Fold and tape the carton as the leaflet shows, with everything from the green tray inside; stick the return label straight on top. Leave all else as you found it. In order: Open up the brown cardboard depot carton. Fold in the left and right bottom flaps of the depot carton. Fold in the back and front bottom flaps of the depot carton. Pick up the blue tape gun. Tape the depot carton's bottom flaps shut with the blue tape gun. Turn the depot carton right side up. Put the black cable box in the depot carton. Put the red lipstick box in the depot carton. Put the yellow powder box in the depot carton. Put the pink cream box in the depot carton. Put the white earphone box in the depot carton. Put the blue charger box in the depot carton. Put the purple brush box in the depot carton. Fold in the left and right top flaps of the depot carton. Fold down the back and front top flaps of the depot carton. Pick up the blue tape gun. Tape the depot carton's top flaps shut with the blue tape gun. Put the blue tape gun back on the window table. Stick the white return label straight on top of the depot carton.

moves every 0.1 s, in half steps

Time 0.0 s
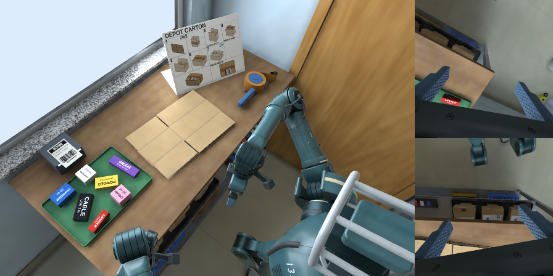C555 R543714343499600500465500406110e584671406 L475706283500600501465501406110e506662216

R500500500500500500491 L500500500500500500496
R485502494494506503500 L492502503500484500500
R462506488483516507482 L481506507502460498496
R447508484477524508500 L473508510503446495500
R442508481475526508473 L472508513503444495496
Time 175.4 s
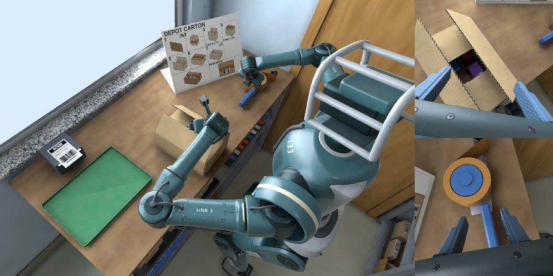C555 R575737493529587540581500442055e633674475 L516712407490581558598500518105e483679312

hold
R498506500500500500497
R500532500500498500500
R502560502500496500493
R504570501
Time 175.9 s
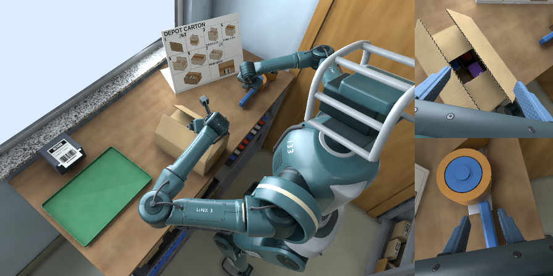C555 R576746493529587541582500443046e633677475 L516712408490581558598500518105e483679313

R504564499500498500494
R502556500
R500548500500500502460
R500530500
hold
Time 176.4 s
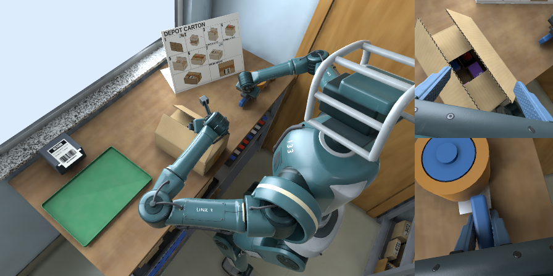C555 R576758493528587541582500443022e631682474 L516712408490581558598500518105e483679313

hold
R498490500
R498446498
R493394497496498503500e523452506
R480378489486498512500 L500498498
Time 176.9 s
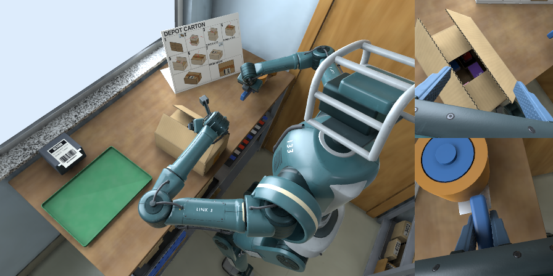C555 R575743492525589538583500444022e634677475 L516712408490581558598500518105e483679313

R465384481475496522500
R453390473466494532500
R444394466461494536500
R431402458463494534500
R418408454466494532500
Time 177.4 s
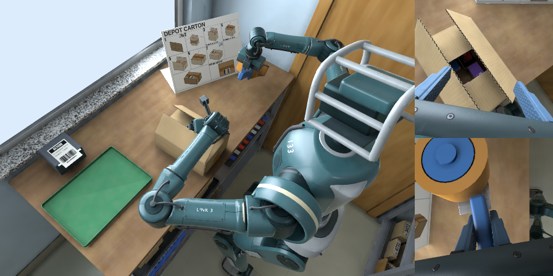C555 R560715483495600504585506447022e638669475 L516712408490581558598500518105e483679312

R407414448468496529500
R402420444470496529500
R400422443472496529500e441482499
R400422445472496529500
R397426449472496529500
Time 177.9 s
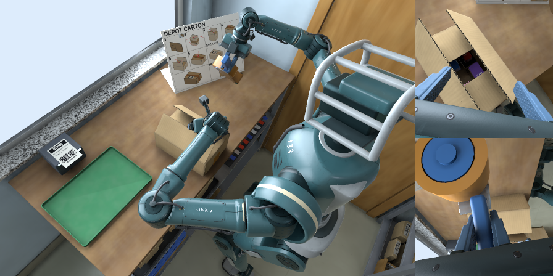C555 R533693467469591473584513448022e624666475 L516712408490581558598500518105e483679313

R391432452472496527500
R386438455472496527500
R382440458472496529500
R382442460472496527500
R384442459472498527500
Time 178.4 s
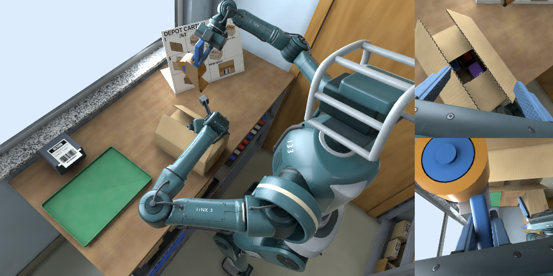C555 R501676455451569446583518448022e599665469 L516712408490581558598500518105e483679313

R388446457474498526500
R394456454477498524500
R410482443484498517500 L500502500
R426510430491500509500
R436526425495502507500 L502502502
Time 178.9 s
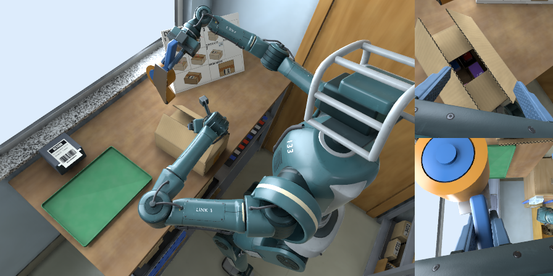C555 R476671438443550435581522446022e578665456 L516712408490581558598500518105e483679313

R445528430497500505500 L502502502
R467516457
hold
R502500502
hold
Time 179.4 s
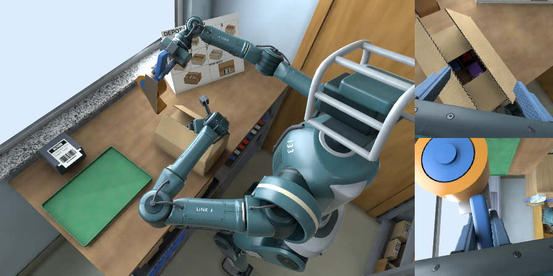C555 R470675430443549434581522446022e573667451 L516712408490581558598500518105e484679313

R500502500 L500504500
R500522502 L500518500
R501546504500500500500 L500536500
R499556504498500498500 L500544500
R498554502497500496500 L500542500e503516495
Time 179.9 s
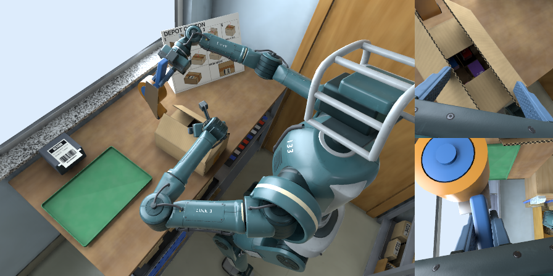C555 R469685431443549433581520445022e573672451 L516720408490581558598500518105e484683312

R498554502497500496500 L502544500
R500552502 L502546500
R504542497500500498500 L502544500
R509528495 L500540498
R513522492 L499538496
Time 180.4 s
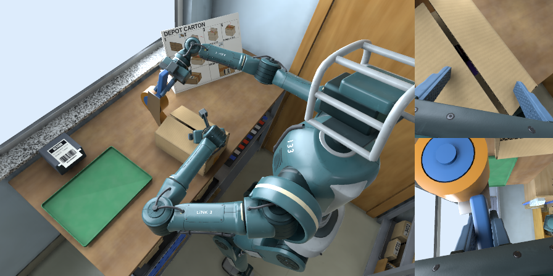C555 R470697430445549433582518445022e574678451 L516730408489580559598500517105e485688311

R515518492 L497538496
R515510490 L497528496
R517502489 L497516496
R517498489
R519500489
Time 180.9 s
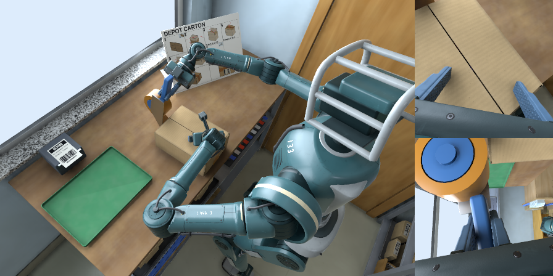C555 R474699428443549434581521445022e580683456 L516733408490580559599500517105e486690310

R513500490
hold
hold
R504482497
R504464497
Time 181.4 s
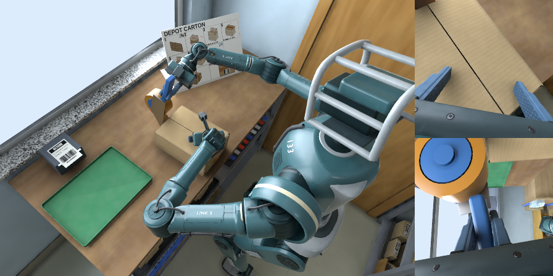C555 R475696427443549434581520445022e581683457 L516733408490580559599500517104e486690310

R503454495497500496500
R503456495 L497508496
R504458497498498498500
R504460497
R505464495498500498500
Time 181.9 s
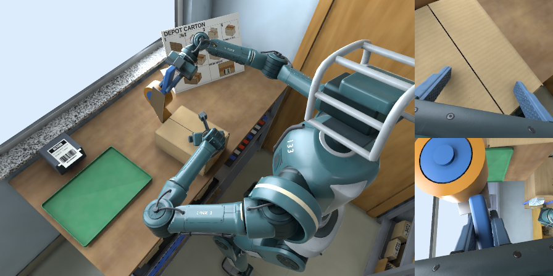C555 R476686427443549434581521445022e581677458 L516733408490580559599500517105e486690310

R509470493500500500500
R515480490
R518490487500500500500
R524496482500500500500
R529500479500498500500
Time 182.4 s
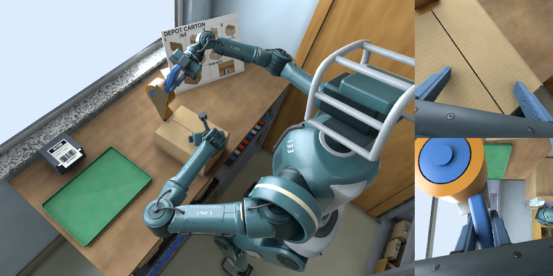C555 R481682423441548436580526446023e585676461 L516733408490580559599500517105e486690310

R533502477
R535504476500500498500
R535504476500500498500
R533506477500500498500
R518504487
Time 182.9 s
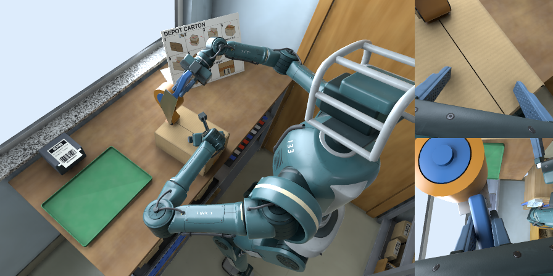C555 R489682417439547436579529446023e593678466 L516733408489580559598500518105e486690310

R506506497
hold
hold
R513508490502500500500 L493502493501504496491
R527508482505500503500 L488500488505510491482
R533508479505500505500 L485500484507512491500
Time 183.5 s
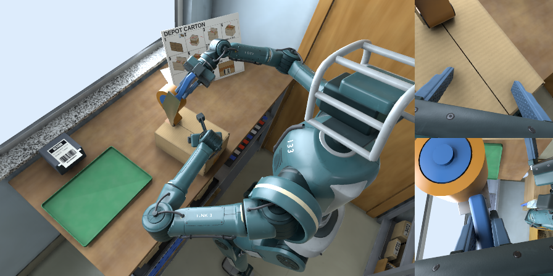C555 R493682415438547437578532446022e597678468 L515733407494579561599497513093e486690306

R533508477505498503500 L485500484507510491486
R531508477505498503500 L485500484506510489500
R531508479503500504500 L485498484506510489488
R533508479503500504500 L481500485507510493500
R533510479505500503500 L484500488509512495485
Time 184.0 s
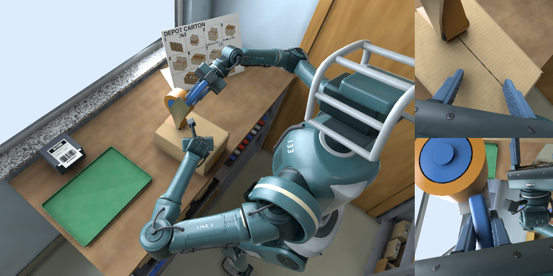C555 R502683409435545439576539448022e605679471 L511732403507574567599489502066e486688295

R533508477505500503500 L482500491510514496500
R533508477505500503500 L482502491510514496485e502488475
R531508479503500504500 L480502491508514499500e501486478
R531508479503498504500 L483502493508514499484
R533508477505498503500 L483502493510514498500
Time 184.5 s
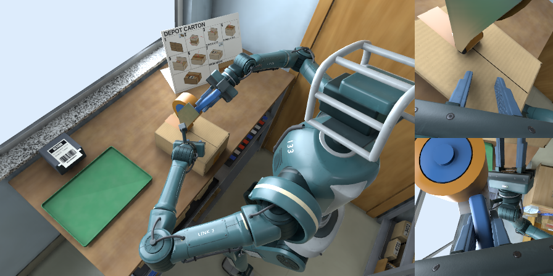C555 R511684403433544441574546450022e612679473 L506732401518567571598487487034e487685288

R529506479502500502500 L487502492510514498500
R518504487500500500500 L489502494506508501500
hold
R500502498500500498500
hold
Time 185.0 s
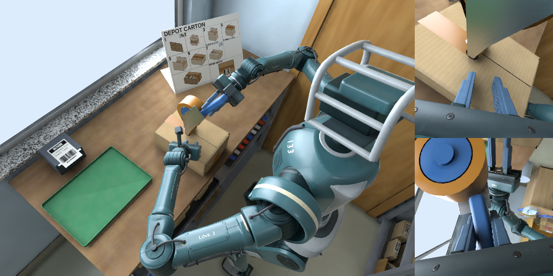C555 R515684400432543441573548451022e614679473 L505732400524564574597488479029e488686286

hold
R498502500
R498502502 L498500502
R496502503 L496500503 B498500500
R493502505 L493500505 B496500500
R493504505 L493500507 B495500500
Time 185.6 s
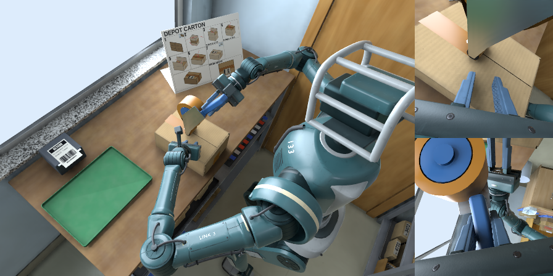C555 R515684400432543441573548451022e615679473 L504732400523564573597488480030e488686286

R491504507 L491500507 B495500500
R489502508 L489502508 B494500500
R485502510 L487502510 B492500500
R484504513 L486502512 B491500500
R484504513 L484500513 B490500500
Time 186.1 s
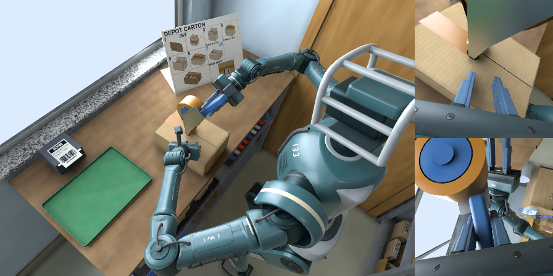C555 R515684400432543441573548451022e616679470 L504732400523564573597488480030e491686286

R482504513 L482500513 B489500500
R480504515 L480500515 B488500499
R478504516 L480500515 B487500499
R478504518 L478502518 B486500500
R478504518 L478502518 B486500500
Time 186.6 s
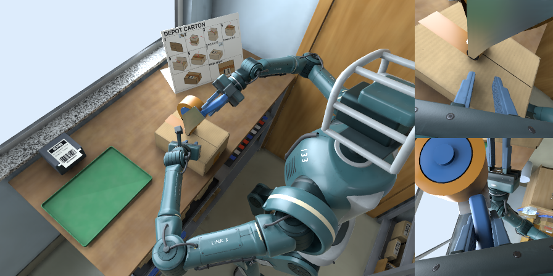C555 R515684400431543441572549451022e619680465 L504732400523564573597488480030e495687286

R476504518 L476502518 B485500500
R475504520 L475500520 B485500500
R475504520 L475500520 B484500500
R475504520 L475500520 B484500500
R475504520499500496500 L475502520 B484500500
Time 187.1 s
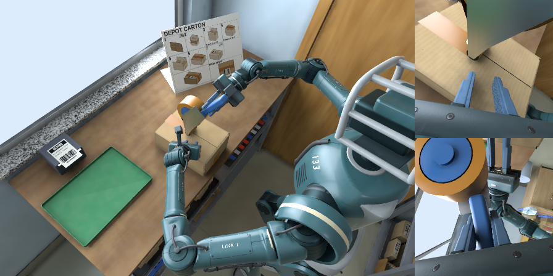C555 R515684400431543442572549451022e622681458 L504732400523564573597488480030e502689286

R473504520 L473502520 B484500500
R473504522 L473500520 B483500500
R475504522 L475500520 B483500500
R475504520 L474500518 B484500500
R475504520 L474502518 B484500500
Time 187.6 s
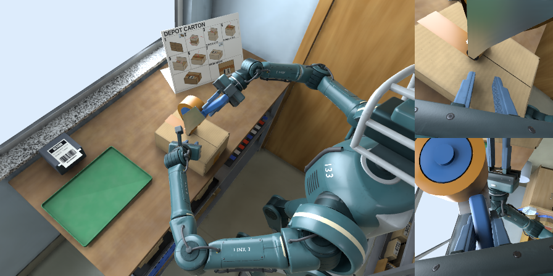C555 R515684400431543442572549451022e624681451 L505732400523564573597488479030e509690287

R475504520 L473502520 B484501500
R477506520 L475500520 B485501500
R476506518497500496500 L476500518 B486500500
R476504518 L476502516 B486499500
R478506516 L478500518 B486500499
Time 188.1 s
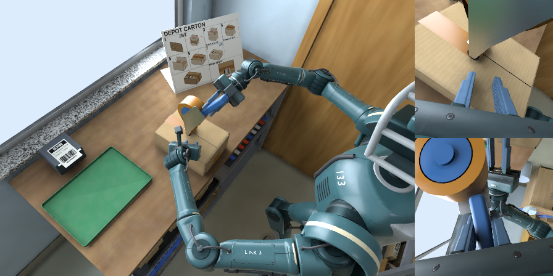C555 R515684400431543442572549451022e625681443 L504732400523564573597488480030e516691289

R480506515 L480500515 B487500499
R482506513 L482502515 B489500500
R484506513 L484502513 B490500500
R486506512 L486500512 B490500500
R487506510 L485500510 B491500500
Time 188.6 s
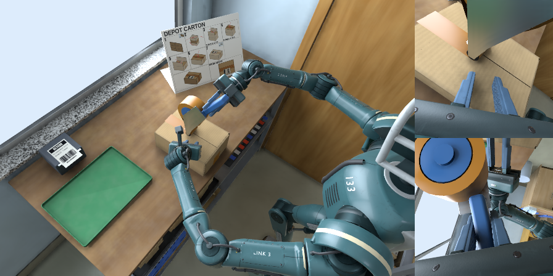C555 R516684400431543442572549451022e627681437 L505732400523564573597488479030e522691291

R489506510 L487502510 B492500500
R489506508 L489502508 B494500500
R491506507 L491500507 B495500500
R493506505 L493500505 B496500500
R497506505 L495502505 B497500500
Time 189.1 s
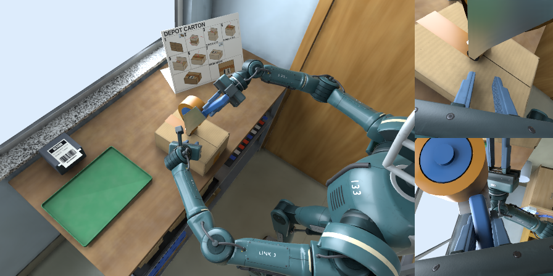C555 R516684400431543442572549451022e627681434 L505732400523564573597488479030e525691293

R498506502
hold
hold
hold
R507504493502498502500
R516508485 L500504500
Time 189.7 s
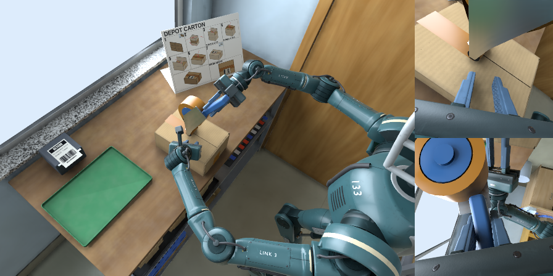C555 R516684399431543442572550452022e627681434 L505732400523564573597488480030e525691293

R525512478503498504500
R534514474505498503500
R542516471505498503500
R546516469505500503500 L500504500
R547518466505500505500
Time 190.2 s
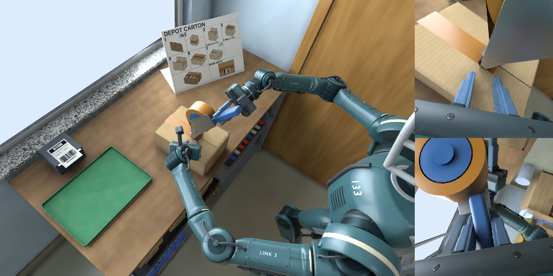C555 R526686392427540444567559455022e638684439 L505732400523564574597488480030e525691293

R549518466505498505500
R550516468505498503500
R548516468505500503500
R547516466505500503500
R547516466505500503500
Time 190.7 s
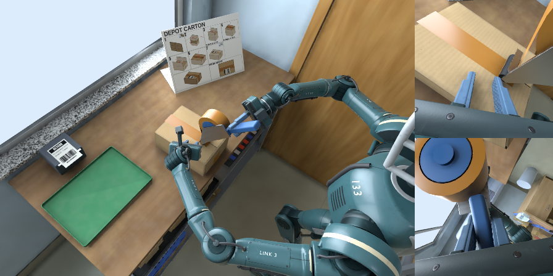C555 R540690383424536447561568459022e650685442 L505732400523564574597488480030e525691293

R548514468505498503500
R548514468505498503500
R548514468505500505500
R545512467503500506500
R542508469502500502500
